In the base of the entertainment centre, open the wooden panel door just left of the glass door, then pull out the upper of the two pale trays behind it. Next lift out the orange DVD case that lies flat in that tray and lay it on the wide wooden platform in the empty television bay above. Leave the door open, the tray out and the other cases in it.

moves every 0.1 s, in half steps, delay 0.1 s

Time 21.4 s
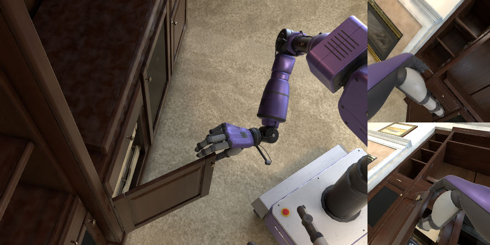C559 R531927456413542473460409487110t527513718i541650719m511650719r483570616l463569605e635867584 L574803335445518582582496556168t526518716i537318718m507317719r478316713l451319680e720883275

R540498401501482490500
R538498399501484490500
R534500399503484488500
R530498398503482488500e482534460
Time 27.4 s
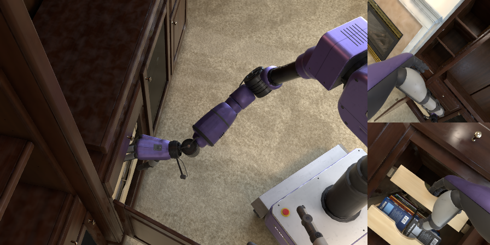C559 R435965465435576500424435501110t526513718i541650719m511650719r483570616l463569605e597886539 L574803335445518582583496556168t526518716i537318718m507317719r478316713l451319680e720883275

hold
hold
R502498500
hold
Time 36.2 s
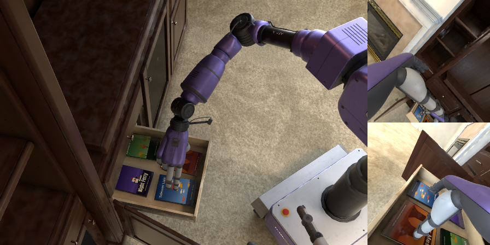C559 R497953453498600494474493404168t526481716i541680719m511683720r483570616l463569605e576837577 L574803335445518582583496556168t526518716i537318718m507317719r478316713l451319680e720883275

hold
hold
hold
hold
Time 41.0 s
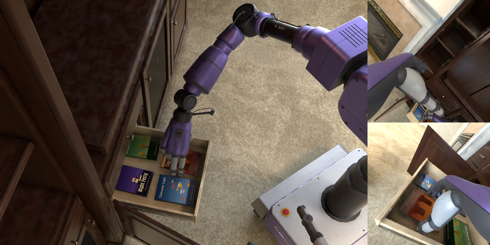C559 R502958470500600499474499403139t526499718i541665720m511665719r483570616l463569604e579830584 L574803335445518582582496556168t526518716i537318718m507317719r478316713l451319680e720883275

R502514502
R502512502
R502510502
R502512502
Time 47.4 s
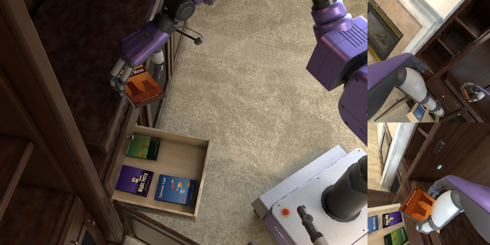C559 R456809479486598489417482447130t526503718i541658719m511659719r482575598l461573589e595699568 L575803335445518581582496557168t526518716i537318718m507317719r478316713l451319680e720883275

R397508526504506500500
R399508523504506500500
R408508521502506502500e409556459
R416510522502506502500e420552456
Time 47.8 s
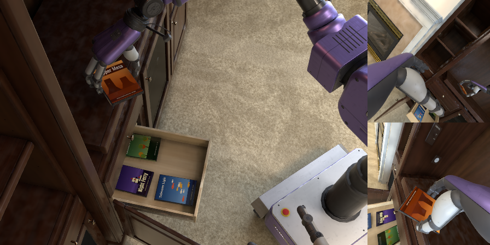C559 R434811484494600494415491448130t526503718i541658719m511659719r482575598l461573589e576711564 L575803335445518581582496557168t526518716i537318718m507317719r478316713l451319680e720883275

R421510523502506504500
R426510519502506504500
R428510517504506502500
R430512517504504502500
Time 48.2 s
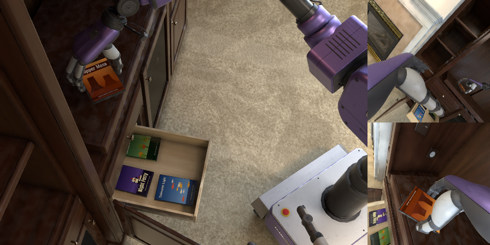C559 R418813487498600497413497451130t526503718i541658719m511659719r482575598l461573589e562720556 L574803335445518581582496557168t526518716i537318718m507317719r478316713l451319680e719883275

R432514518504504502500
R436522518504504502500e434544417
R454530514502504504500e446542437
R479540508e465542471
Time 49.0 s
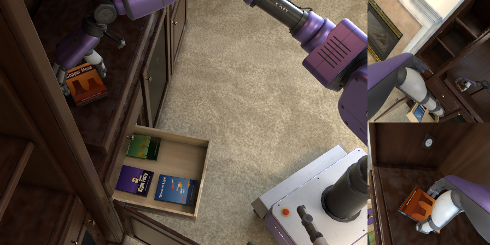C559 R401825491500600500412500453130t526503718i541658719m511659719r482575598l461573589e547734543 L574803335445518582582496556168t526518716i537318718m507317719r478316713l451319680e720883275

R506510505
R506510505500500500500
hold
R504502502
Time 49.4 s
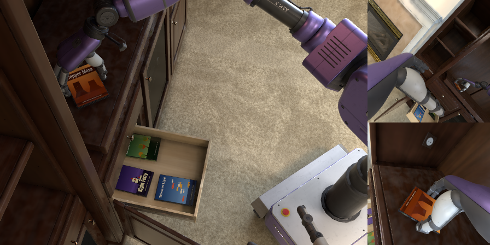C559 R401827491499600500412499453130t526502718i541658719m511658719r482575598l461573589e547735545 L575803335445518582582496556168t526518716i537318718m507317719r478316713l451319680e720883275

hold
hold
R504500502t500516501m501494500
R504498502t500507500i500496500m500497500
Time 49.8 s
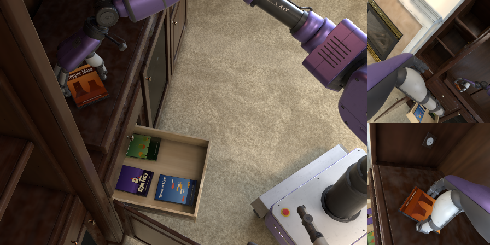C559 R401827491499600500412499453130t526502718i541658719m511658719r482575598l461573589e547735545 L575803335445518582582496556168t526518716i537318718m507317719r478316713l451319680e720883275

R504496502t500499500i500501500m500501500l500500501
R504494502t500498500i500502500m500502500l500500501
R504492504t500498500i500503500m500503500l501500500
R504488502t500497500i500504500m500504500l501500500
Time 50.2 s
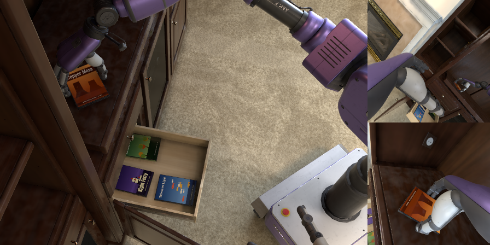C559 R401827491499600500412499453134t526500717i541660719m511660719r482575598l461573589e547735545 L574803335445518582582496556168t526518716i537318718m507317719r478316713l451319680e720883275

R504478502t500492500i500510500m500510500r500499503l501499503
R506466501t501488500i500517500m500517500r500499507l502497509
R508450501t500487499i500517499m500518500r501494509l501498506
R512438501500500502500t500490499r501497510l501496506
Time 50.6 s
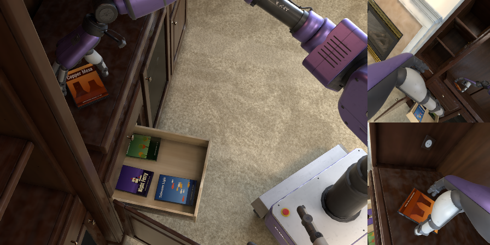C559 R402822491499600499412499453161t527488717i541676719m511675719r482574604l462571595e547734545 L574803335445518582583496556168t526518716i537318718m507317719r478316713l451319680e720883275

R530432499500500504500r500501506l501497505e504492500
R549432495497500506500i500501500r500501506l501498505e520486522
R567446492495500508500l501500503e530496547
R577458491495500508500r500499503l501501503e532518563
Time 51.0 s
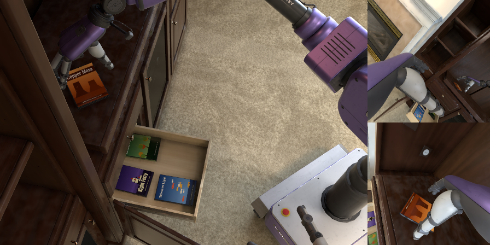C559 R408809489495600498412494454168t526481716i541683718m511683719r483571613l462567601e554729552 L574803335445517582583496556168t526518716i537318718m507317719r478316713l451319680e720883275

R585470490495500506500r500499502e527544571
R590472488493498505500l501501502e521566570
R590470488494496503500e514582562
R589472492496496502500e508578545
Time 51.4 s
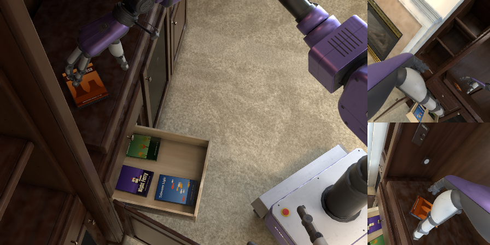C559 R425802485484598493412483455168t526481716i541683718m511683719r483570616l463568604e567737574 L574803335446517582583496556168t526518716i537318718m507317719r478316713l451319680e720883275

R583478496496496502500
R577482495496496500500
R565486496498496496500
R552490499501496494500
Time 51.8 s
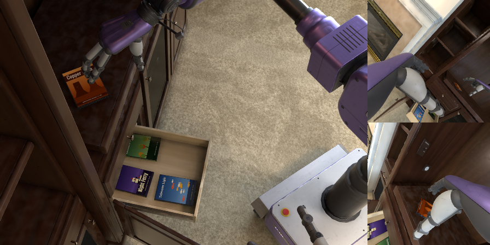C559 R440795482476596489414473456168t526481716i541683718m511683719r483570616l463569604e573760589 L575803335445518582583496556168t526518716i537318718m507317719r478316713l451319680e720883275

R534498501
R518502506501498492500
R508502505501498494500
hold
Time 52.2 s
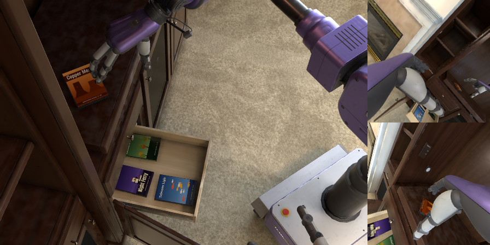C559 R445795481477597488414474456168t526481716i541683718m511683719r483570616l463569604e575767591 L574803335445518582582496556168t526518716i537318718m507317719r478316713l451319680e720883275

hold
hold
hold
hold
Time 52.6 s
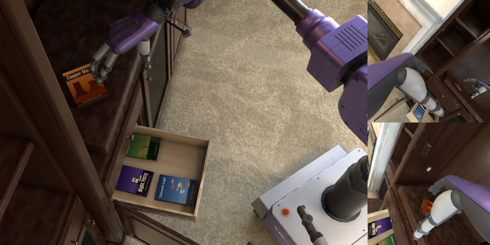C559 R446795481478597489414476455168t526481716i541683718m511683719r483570616l463569604e575766591 L575803335445518582582496556168t526518716i537318718m507317719r478316713l451319680e720883275

hold
hold
hold
hold
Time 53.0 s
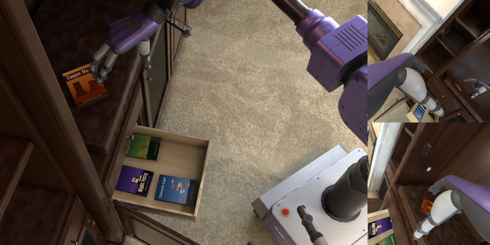C559 R446795481478597489414476455168t526481716i541683718m511683719r483570616l463569604e575766591 L574803335445518582582496556168t526518716i537318718m507317719r478316713l451319680e720883275

hold
hold
hold
hold
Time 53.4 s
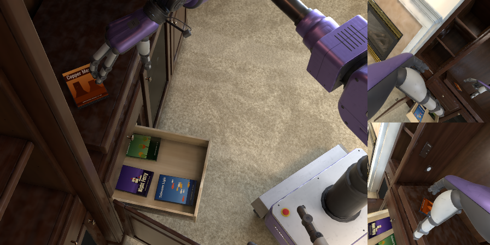C559 R446795481478597489414476455168t526481716i541683718m511683719r483570616l463569604e575766591 L574803335445518582582496556168t526518716i537318718m507317719r478316713l451319680e720883275

hold
hold
hold
hold
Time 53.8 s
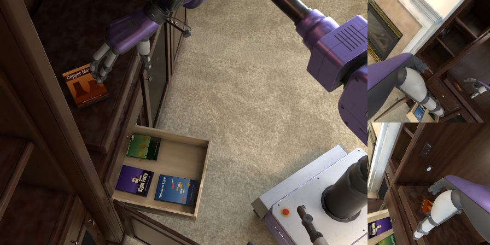C559 R446795481478597489414476455168t526481716i541683718m511683719r483570616l463569604e575766591 L574803335445518582582496556168t526518716i537318718m507317719r478316713l451319680e720883275

done
